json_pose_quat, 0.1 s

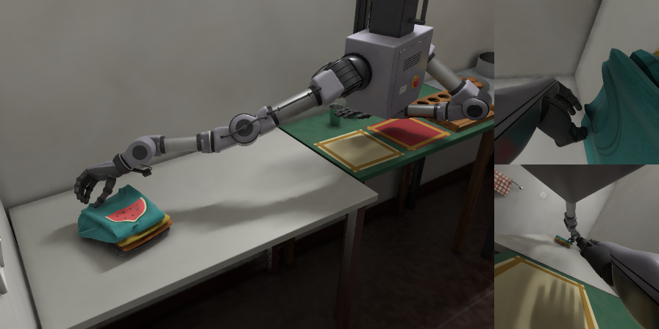R 108 -39 862, 9 60 -80, 36 72 58, 29, tips 55 104 74, 30 143 97, 5 154 102, -20 144 98, -44 122 85. L 443 928 892, -14 74 -66, -98 -19 0, 31, tips 15 -24 124, 23 -70 126, 5 -69 125, -13 -69 122, -33 -70 109. Base. Camera -676 1438 1703, 58 -63 -52, -74 -67 -2
{"right": {"position": [0.108, -0.039, 0.862], "rotation": [0.016, -0.191, -0.928, -0.318], "gripper": 0.029, "thumb": [0.055, 0.104, 0.074], "index": [0.030, 0.143, 0.097], "middle": [0.005, 0.154, 0.102], "ring": [-0.020, 0.144, 0.098], "little": [-0.044, 0.122, 0.085]}, "left": {"position": [0.443, 0.928, 0.892], "rotation": [0.265, -0.702, 0.579, 0.319], "gripper": 0.031, "thumb": [0.015, -0.024, 0.124], "index": [0.023, -0.070, 0.126], "middle": [0.005, -0.069, 0.125], "ring": [-0.013, -0.069, 0.122], "little": [-0.033, -0.070, 0.109]}, "base": [0.000, 0.000, 0.000]}

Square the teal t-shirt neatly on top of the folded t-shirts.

{"right": {"position": [0.108, -0.039, 0.863], "index": [0.030, 0.143, 0.098], "middle": [0.005, 0.153, 0.102]}, "left": {"position": [0.443, 0.928, 0.890], "thumb": [0.015, -0.023, 0.124], "index": [0.023, -0.070, 0.125], "little": [-0.032, -0.070, 0.109]}}
